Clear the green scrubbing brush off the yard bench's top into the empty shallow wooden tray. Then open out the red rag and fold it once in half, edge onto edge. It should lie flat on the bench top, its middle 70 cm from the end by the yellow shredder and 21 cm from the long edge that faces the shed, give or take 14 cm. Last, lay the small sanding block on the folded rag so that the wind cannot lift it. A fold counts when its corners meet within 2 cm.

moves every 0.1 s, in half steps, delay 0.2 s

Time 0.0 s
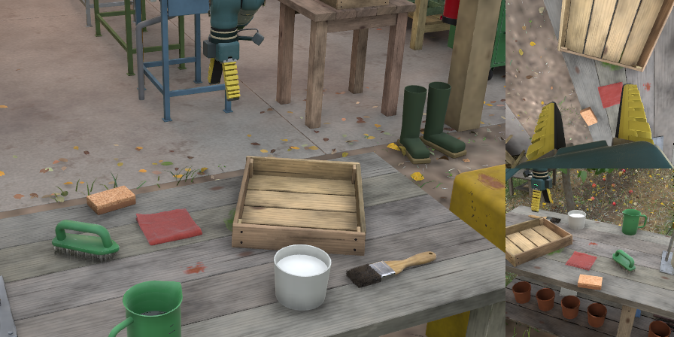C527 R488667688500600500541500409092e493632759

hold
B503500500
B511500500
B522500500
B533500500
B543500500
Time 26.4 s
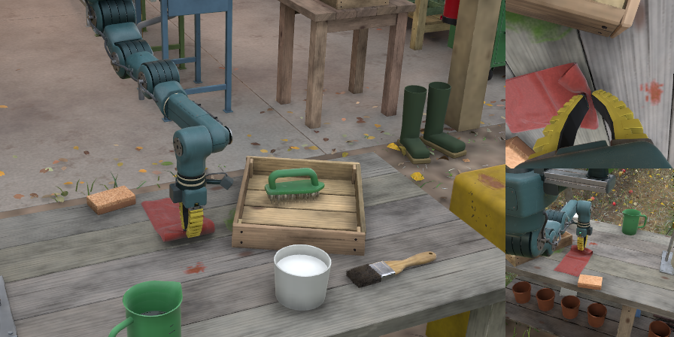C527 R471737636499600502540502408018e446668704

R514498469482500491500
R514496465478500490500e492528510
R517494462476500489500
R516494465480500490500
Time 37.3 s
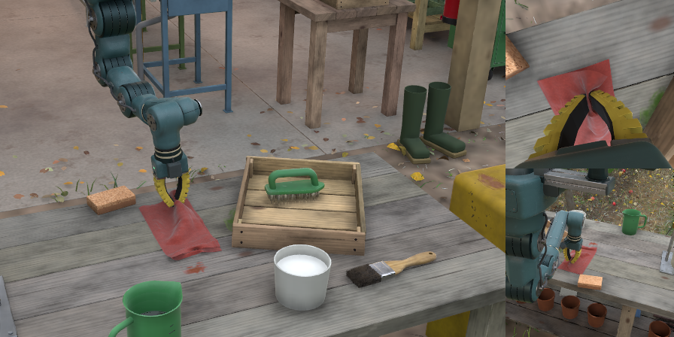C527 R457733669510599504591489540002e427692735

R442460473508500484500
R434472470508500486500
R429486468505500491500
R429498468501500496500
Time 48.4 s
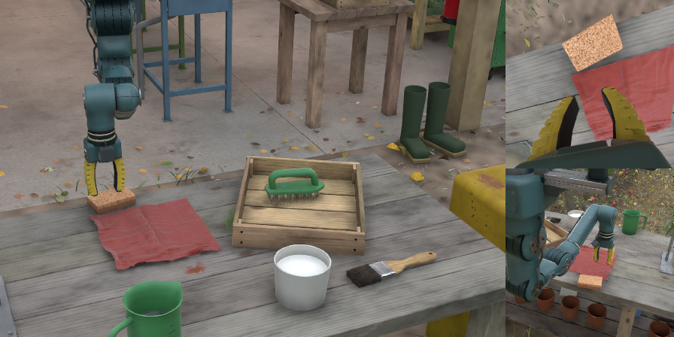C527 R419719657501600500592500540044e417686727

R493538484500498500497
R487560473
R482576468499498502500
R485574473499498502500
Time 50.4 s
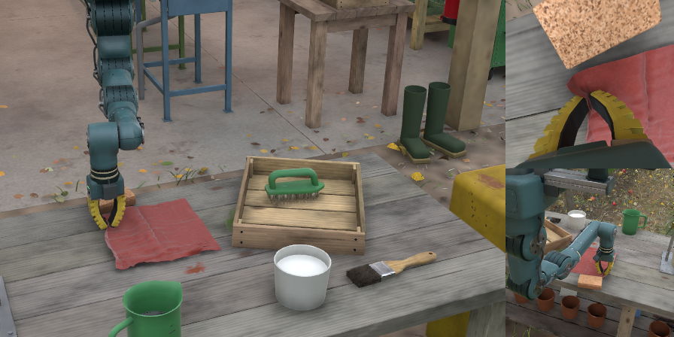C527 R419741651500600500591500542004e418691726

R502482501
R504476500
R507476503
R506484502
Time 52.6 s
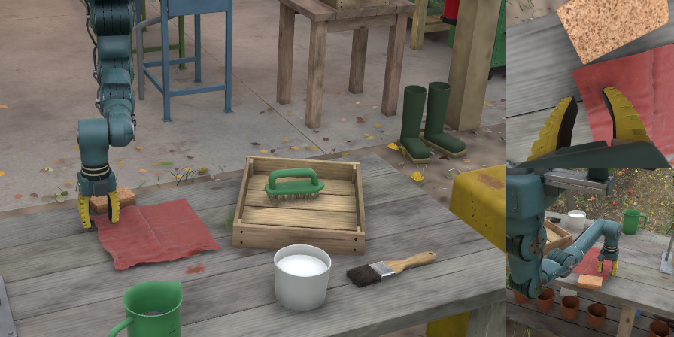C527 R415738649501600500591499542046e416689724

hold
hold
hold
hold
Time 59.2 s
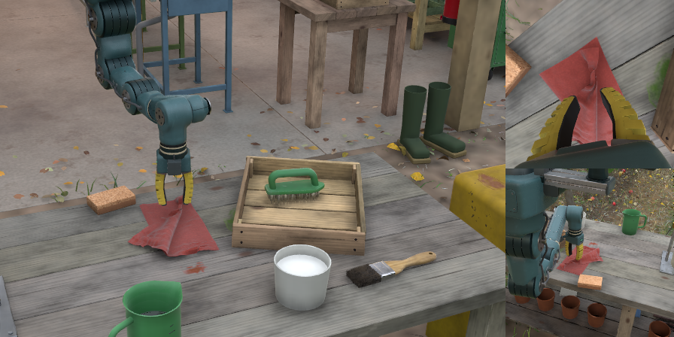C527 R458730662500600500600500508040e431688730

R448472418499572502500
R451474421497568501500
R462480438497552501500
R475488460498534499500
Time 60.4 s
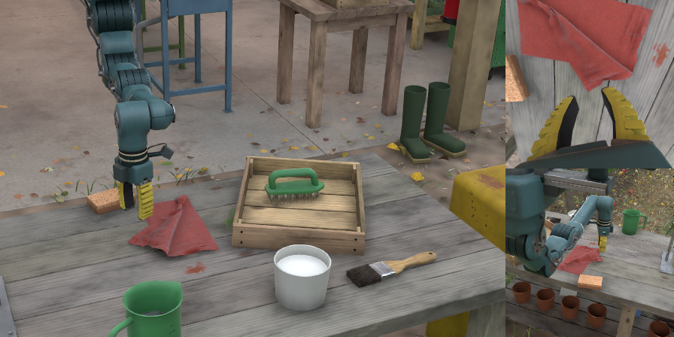C527 R440721634500600500573500432044e430674708

R507574522500468500500
R506570517500474500500
R504554512500484500500
R500532504500492500500
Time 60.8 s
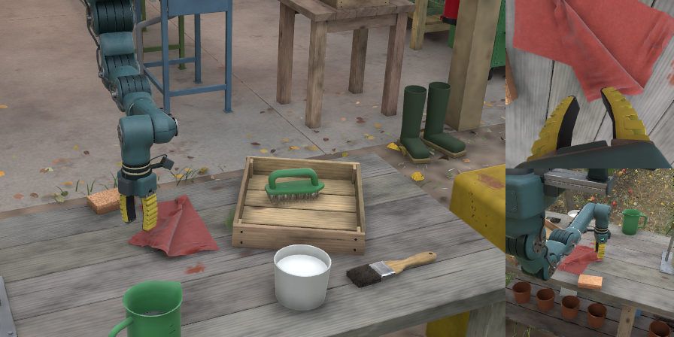C527 R441734638500600500585500447042e429681711

R500518500500498500488
R504508495
R508504495500500500478
R510504497
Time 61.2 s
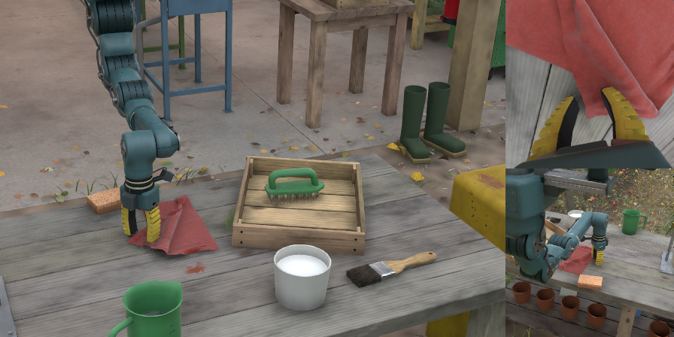C527 R442740638500600500588500452037e429682712

R510504497499500502490
R510504495
R510504495502500501493
R510504495502500501494
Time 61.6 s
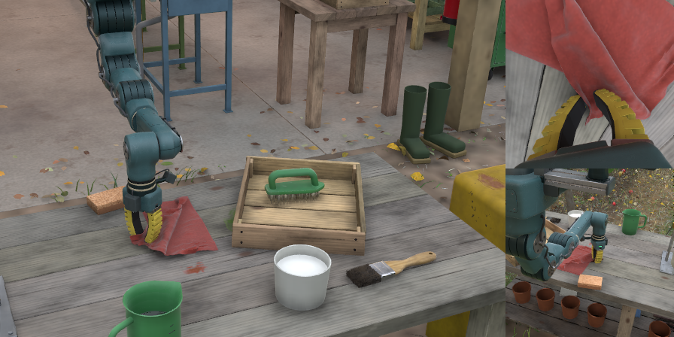C527 R444741637500600500588500452012e431681711

R510504495
R507502498
hold
R500500500
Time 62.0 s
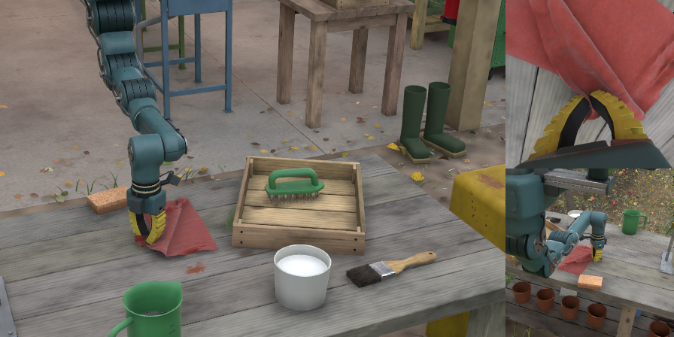C527 R446741636499600501588501452003e432680709

R500498500
R500492500
R503484499
R505476498
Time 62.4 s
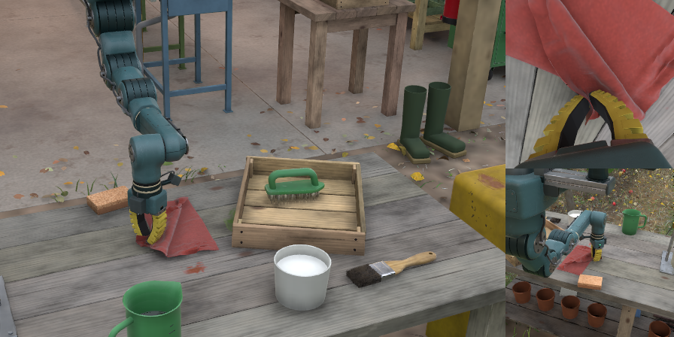C527 R446741636499600501588501452004e432680709

R506474496
R503484497
R503494499
hold
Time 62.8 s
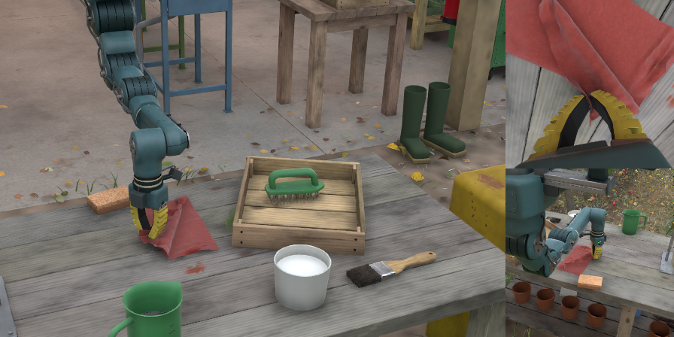C527 R447736635499600501588501452004e433678709

hold
hold
R509490499502490507500
R522478500502478516500
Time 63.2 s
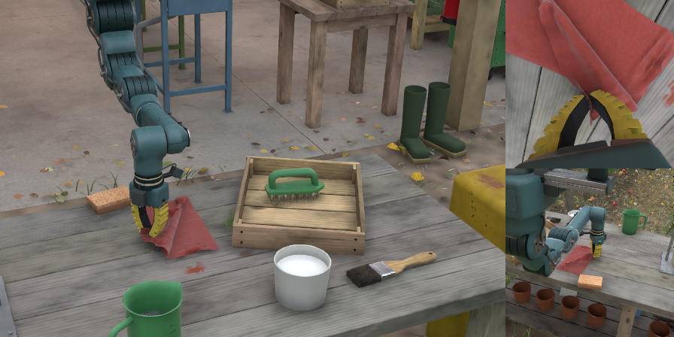C527 R447736635499600501588501452004e433678708

R542470497505464526500
R557470496508452529500
R569476492507442520500
R575490490503440508500
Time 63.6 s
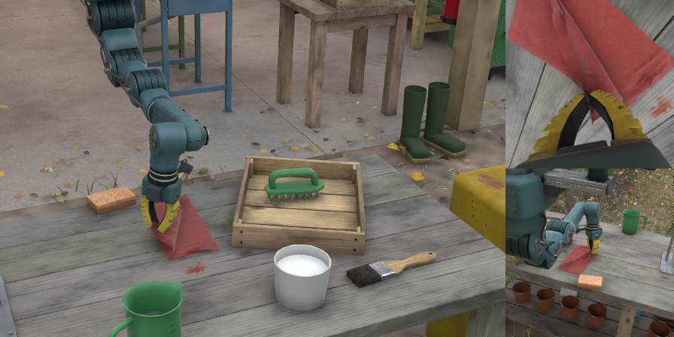C527 R455731635483598502595518476004e443669704

R574510492498440493500
R569524492495442479500
R554538493494454472500
R539542494496466473500
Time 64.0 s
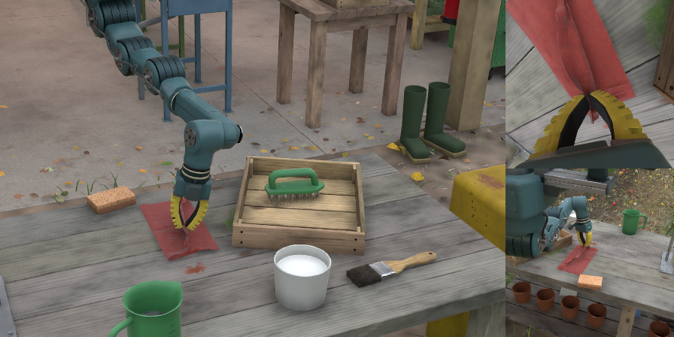C527 R471732633486599495597515520004e450664704

R524536494498478478495
R512526496498488484500
R504512500
R502504501
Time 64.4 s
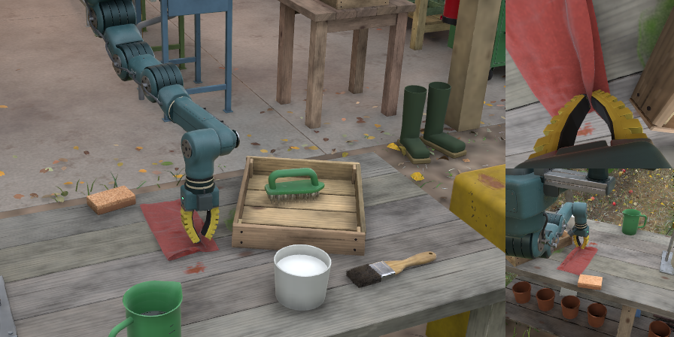C527 R477739632503600491593501537001e448670706

hold
hold
hold
hold
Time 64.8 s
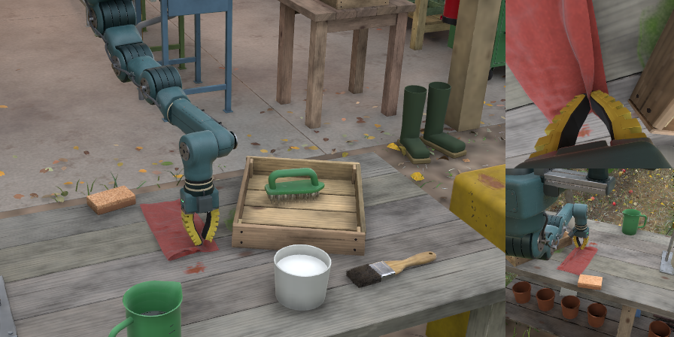C527 R477739632504600491593500537000e448670706

hold
R502500501500500500510
R504500501500500500518e500508504
R509496504
R512492507501500498522
R515480506
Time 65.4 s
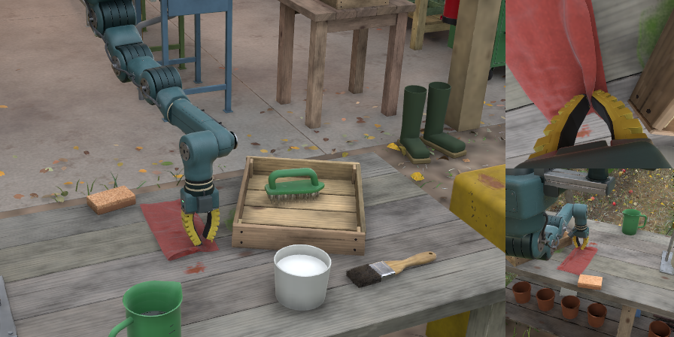C527 R478740633504600491593500537015e448672707

R510476508502502501511
R495466513504508501500
R476462523504518500507
R447466537503532499500
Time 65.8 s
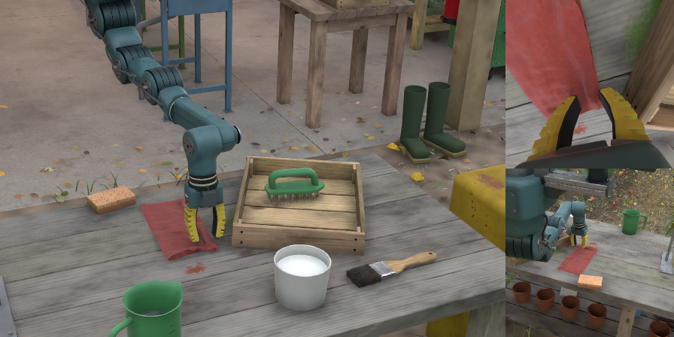C527 R480735634504600492593499536041e448671708

R425472550503542499508
R409478557503550497500
R402482561501556496509
R398484564501558496500
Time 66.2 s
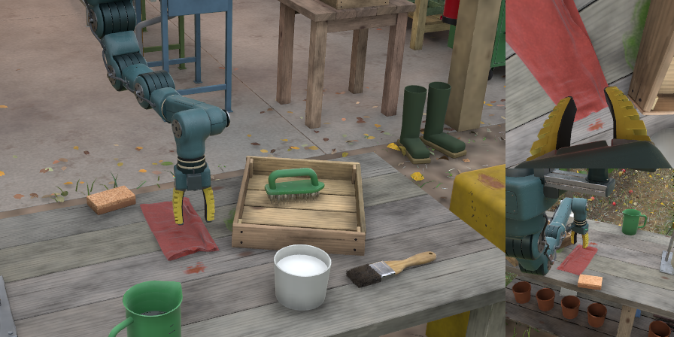C527 R468728643504600492599497512057e438681718

R398484566501558496509
R398484564501558498500e444524562
R398484564503558499509
R398484564501558496500
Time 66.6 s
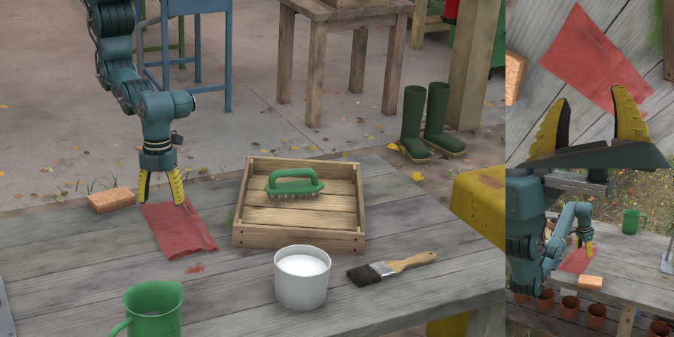C527 R449724655504599490597494475074e428688729

R399484562501558496508
R408484557503554499500
R421488549503546499503
R443492536501534498500
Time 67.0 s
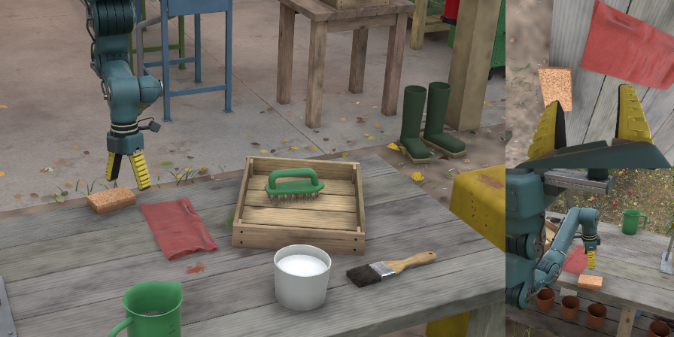C527 R425720670502599489574491433090e415693745

R463496524500522500500
R481496510
R495498502502504501500
hold
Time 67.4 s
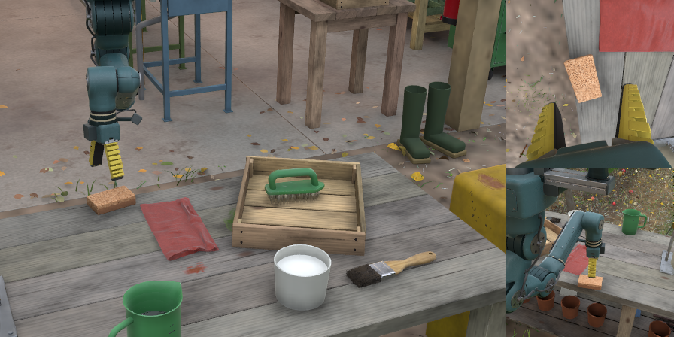C527 R414718677501599488557490419092e412693751

R500502500
hold
hold
R503504510500488500500
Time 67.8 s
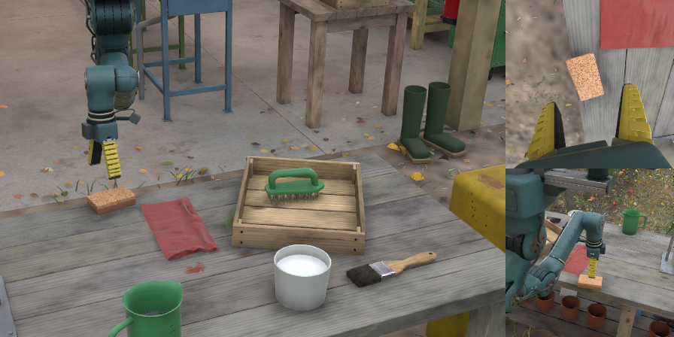C527 R414718677501599489556491418092e412692751

R505510521501472503500
R508516540503454503500
R511522549505440504500
R513524556507432505500
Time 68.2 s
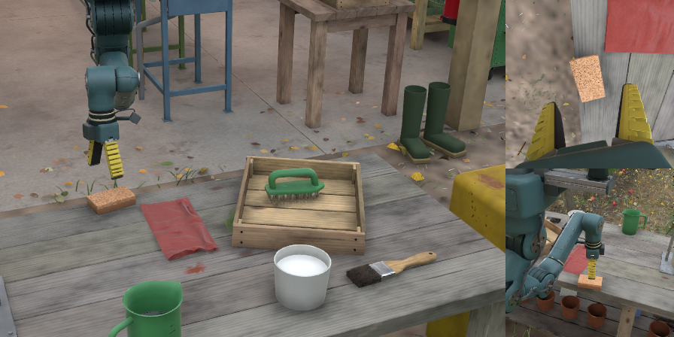C527 R415719680501599490568492427092e411693755

R512526558507430505500
R512524558505430504500
R512526558506430502500
R512524558507430503500
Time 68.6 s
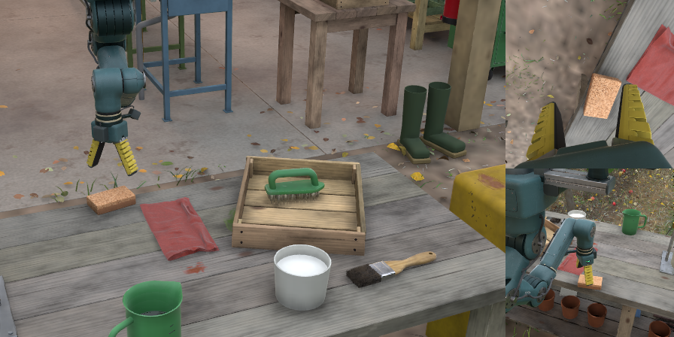C527 R417725692502600494595497469092e408695766

R513524554507434505500
R509518542505448504500
R506512528504466501500
R502506511502484501500
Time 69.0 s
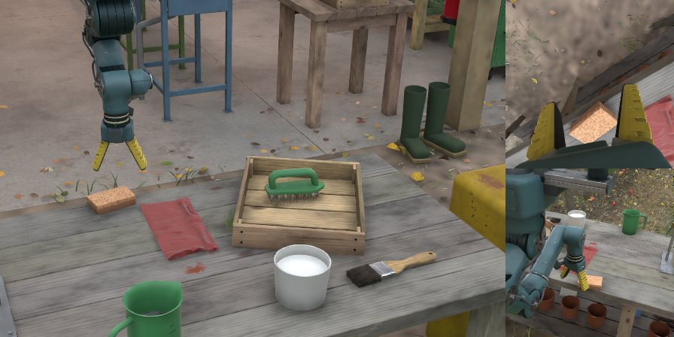C527 R420730704500600499598500518092e404695775

R500502504
hold
hold
R509498488500500500495
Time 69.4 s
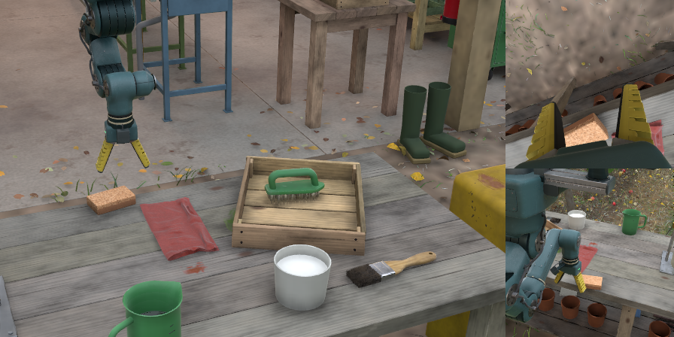C527 R421731707500600500596500529092e403695776

R519496473500500500482
R536492452
R548488437500500500475
R557488425
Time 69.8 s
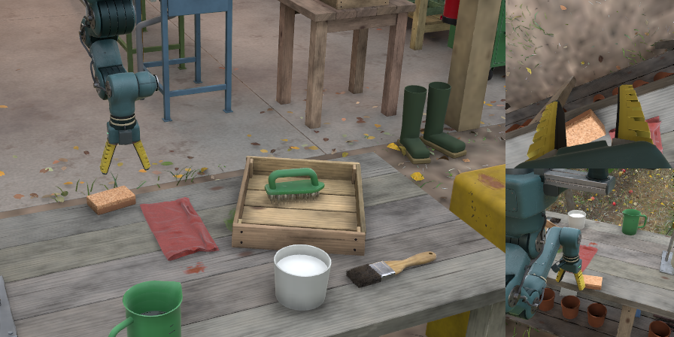C527 R425730702500600500596500529075e406696770

R561490420499498497480
R562494421499496497500
R564498424498494499482
R564500424498492499500
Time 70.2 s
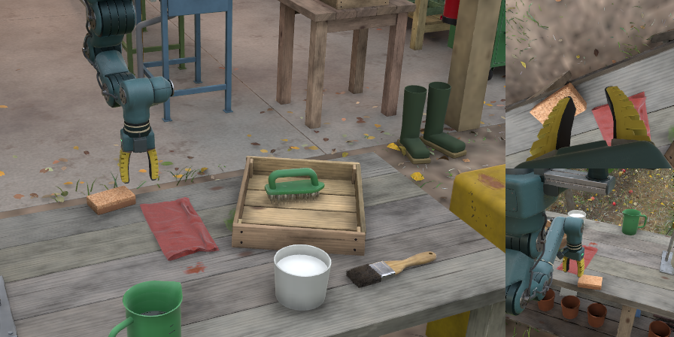C527 R437728685500600501595500530048e416694752

R563502426498492499485
R559502430498492499500
R552502437498494499492
R538502452498496499500
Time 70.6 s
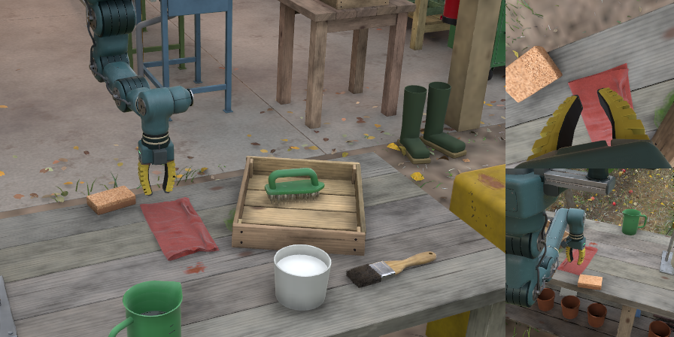C527 R451728669500600501593500536028e426689737

R525502469498496499500
R511504487
hold
hold
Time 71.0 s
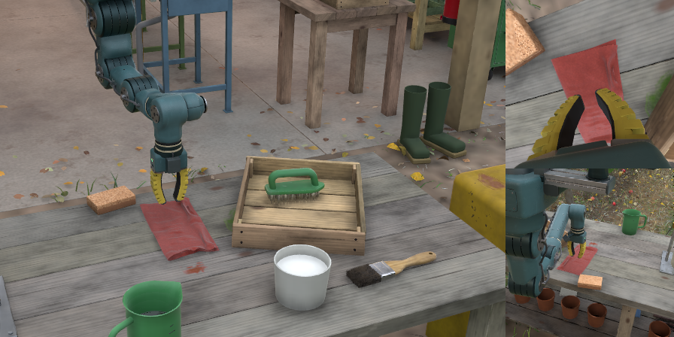C527 R457728662499600501592500538024e431686730

hold
R497512507501500498500
R492526516501502496500
R487538523
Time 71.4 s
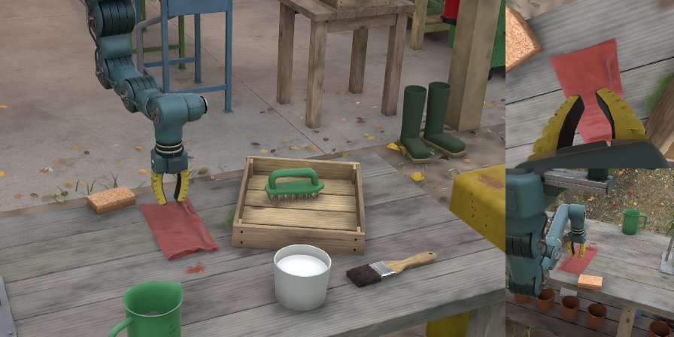C527 R457729662500600500592500538024e430687731

R486542520501500496500
R491538513
R495530507
R501520503
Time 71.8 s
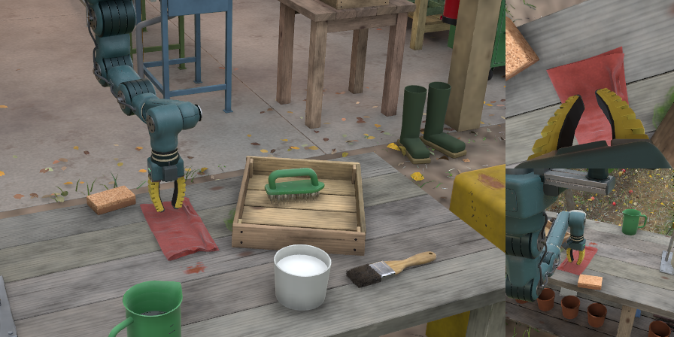C527 R454738666503600501593497538024e427691735

R502512501500500500510
R507504503
R513502505500500500517
R517502506
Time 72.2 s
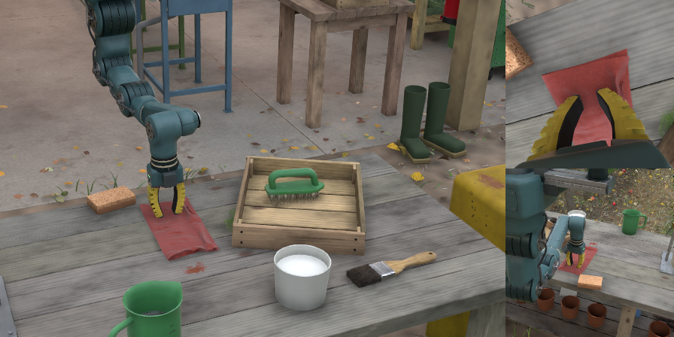C527 R455740667503600501593497538034e427692736

R516502508500500500512
R516502508
R512504507500500500514
R513504505
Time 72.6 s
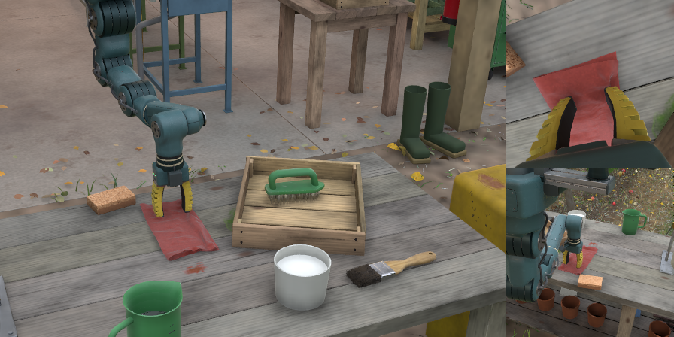C527 R458740668502600501593497538056e428692736

R513504505500500500513
R512506507
R509506505
R505504504
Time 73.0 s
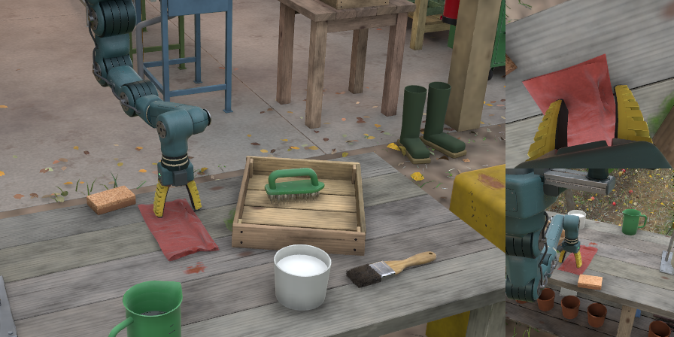C527 R461741669502600500593498538079e429692737

R503502503502500501500
R501492503
R500478500
R493452495
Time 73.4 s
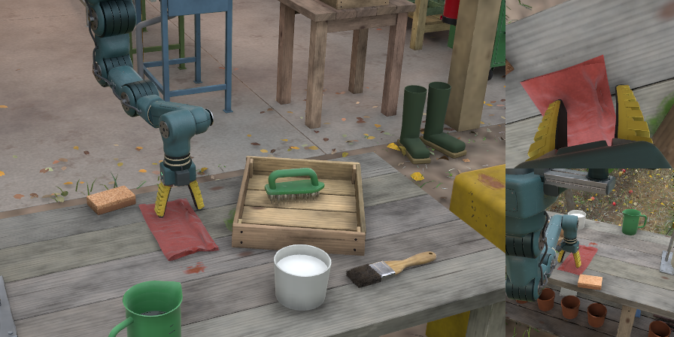C527 R461740670501600501593498537078e430692737

R488438493
R491456495
R496484499
hold
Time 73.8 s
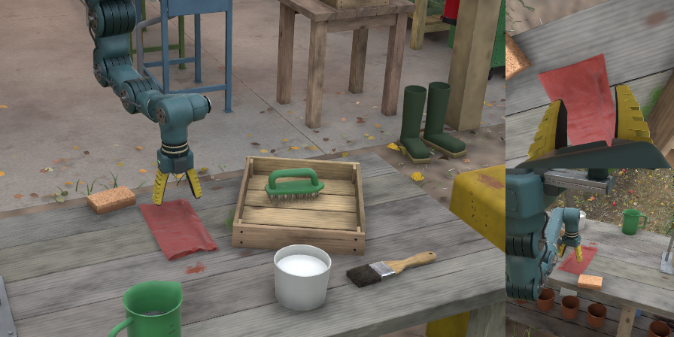C527 R460730669502600501593498538078e430689735

Re496484505
hold
Re496488505
hold
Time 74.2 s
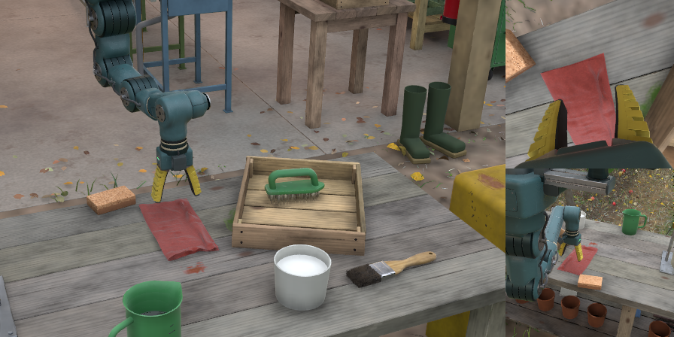C527 R460730669502600501593498538078e430688735

hold
R490500503500508500500
R478500507500518500503
R460498510500532500500
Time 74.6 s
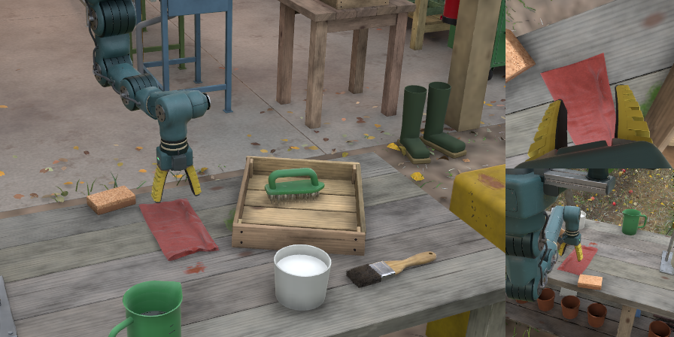C527 R459730669502600501594498535078e429687736

R446496511499546502504
R433496513499558502500
R425496516502564501503
R421494517502568501500
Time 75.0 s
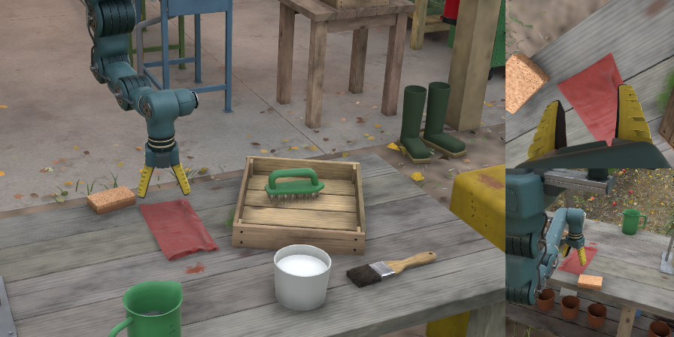C527 R450729671502600500600499510084e425689739

R421494517501568503500
R423494517501568503500
R424496518501566503504
R430496516499560502500
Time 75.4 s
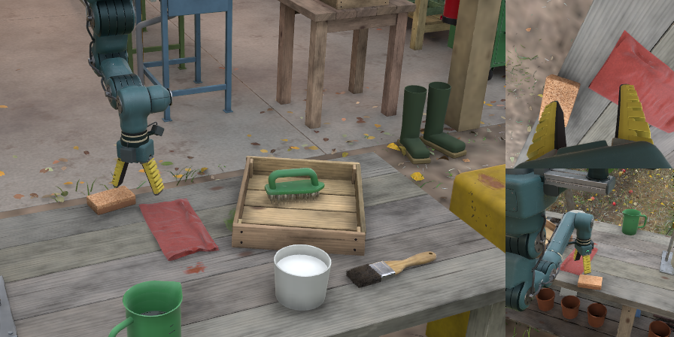C527 R431728675501600500589499454087e417691746

R439496513499552502500
R456496509502538501500
R473498504502524501500
R489500502
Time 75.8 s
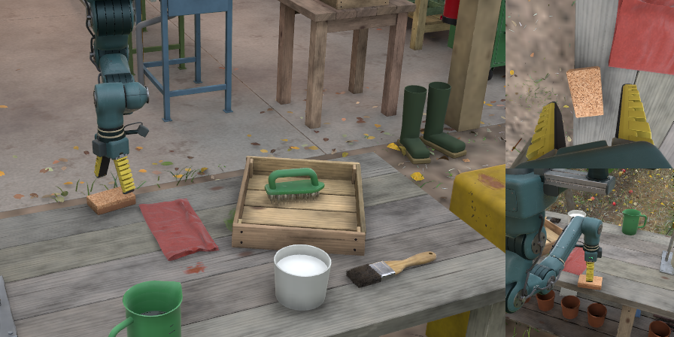C527 R418727678501600500565499424091e413692749

R497500503499502502500
hold
R501500498500500500500
hold
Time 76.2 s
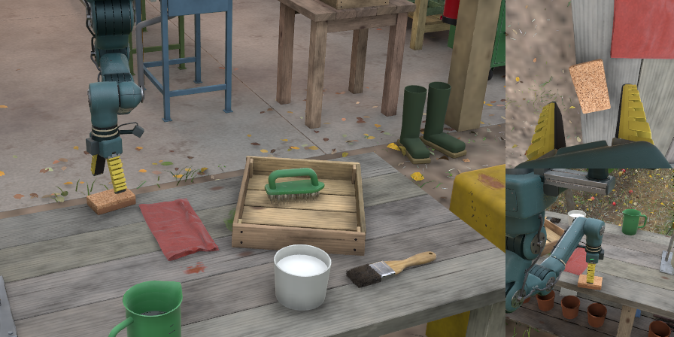C527 R416727679500600500561500421091e413692750

R500500500
R501504503
R503516499500502500500
R506532496500506500500
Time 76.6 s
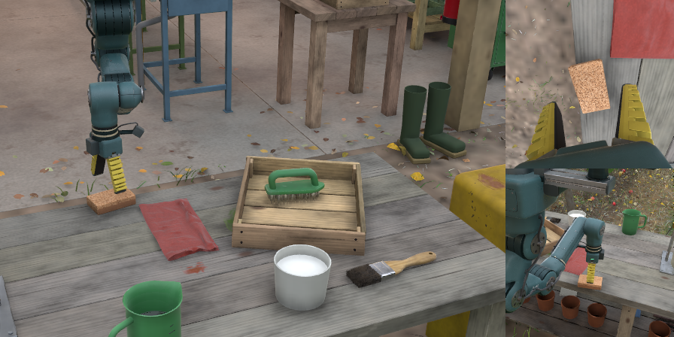C527 R416727678500600500561500421091e413692750

R506542496500506500500
R503546499500504500496
R501540498
R500530500
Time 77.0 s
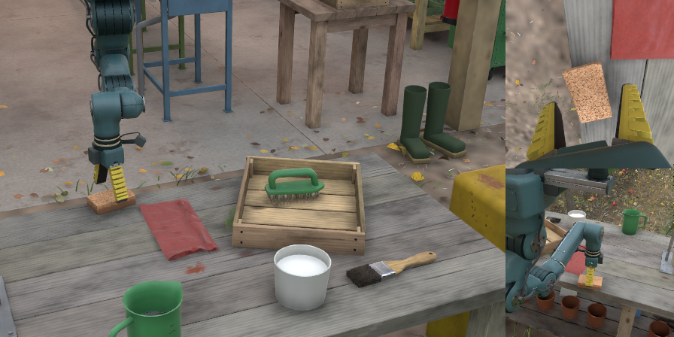C527 R417735678500600500558500418090e413694751

R500514500
hold
R500500500
R500500500500500500460
